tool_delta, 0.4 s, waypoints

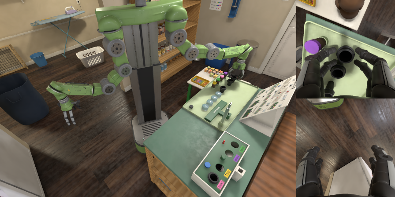R -587 746 651, 0 100 0, 13 0 -99, 126, tips 18 -74 147, 18 74 147, -18 74 147, -18 -74 147. L 720 793 1058, 0 100 0, 89 0 -46, 46, tips 19 31 147, 18 -31 147, -18 -31 147, -18 31 146. Base. Camera 853, -5 69 72, 100 8 0

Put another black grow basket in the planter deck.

R500499500500500499500m500500500r500500500 L500500500500500500475t500487500i500512500m500512500r500490500 B500499500
